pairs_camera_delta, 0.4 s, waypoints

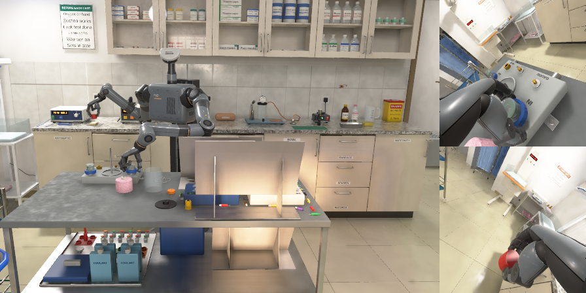R -931 -234 2715, -1 97 24, -100 -2 2, 32, tips 17 21 123, 26 70 125, 6 69 125, -14 43 57. L -467 120 1950, 0 97 23, 98 5 -21, 62, tips 17 -7 123, 27 -86 125, 6 -86 124, -13 -40 66. Base. Camera 656, 2 -97 -24

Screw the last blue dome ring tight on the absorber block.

R: position x=+0 y=+0 z=+0 rotation rx=+0.0 ry=+0.0 rz=+0.0 grip=-15 thumb thumb_x=+1 thumb_y=+14 thumb_z=-3 index index_x=+0 index_y=-6 index_z=-2 middle middle_x=+0 middle_y=-8 middle_z=-3 ring ring_x=+0 ring_y=-1 ring_z=+0 | L: position x=+0 y=+0 z=+1 rotation rx=+0.2 ry=-42.0 rz=-10.0 grip=-6 thumb thumb_x=+0 thumb_y=-5 thumb_z=+0 index index_x=+0 index_y=+4 index_z=+0 middle middle_x=+0 middle_y=+4 middle_z=+0 ring ring_x=+0 ring_y=+0 ring_z=+0 | base forward=+0 left=+0 turn_left=+0.0
